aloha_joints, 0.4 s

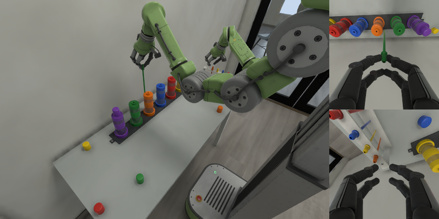R joints 24 -14 46 83 141 106 59, 511 -419 980, 37 -28 -89, 48 87 -7, 23, tips 18 -20 146, 18 20 146, -18 19 146, -18 -20 146. L joints -9 24 28 81 123 141 40, 650 120 1125, 40 -3 -91, 6 100 -1, 6, tips 18 10 146, 18 -11 146, -18 -5 143, -18 6 143. Torso joints 814. Base. Camera 97 611 1507, 45 -57 -69, -77 -64 2
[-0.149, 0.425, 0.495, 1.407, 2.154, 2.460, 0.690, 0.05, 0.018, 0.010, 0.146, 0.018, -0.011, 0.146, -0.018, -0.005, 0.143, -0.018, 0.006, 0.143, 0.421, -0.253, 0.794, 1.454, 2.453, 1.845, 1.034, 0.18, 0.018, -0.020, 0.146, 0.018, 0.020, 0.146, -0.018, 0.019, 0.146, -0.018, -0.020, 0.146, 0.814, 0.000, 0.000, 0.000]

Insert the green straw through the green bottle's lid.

[-0.101, 0.422, 0.502, 1.407, 2.138, 2.467, 0.688, 0.00, 0.018, -0.005, 0.138, 0.018, 0.011, 0.134, -0.018, 0.010, 0.136, -0.018, -0.009, 0.135, 0.478, -0.116, 0.773, 1.336, 2.362, 1.951, 1.258, 0.19, 0.018, -0.019, 0.146, 0.018, 0.020, 0.146, -0.018, 0.020, 0.146, -0.018, -0.020, 0.146, 0.814, 0.000, 0.000, 0.000]
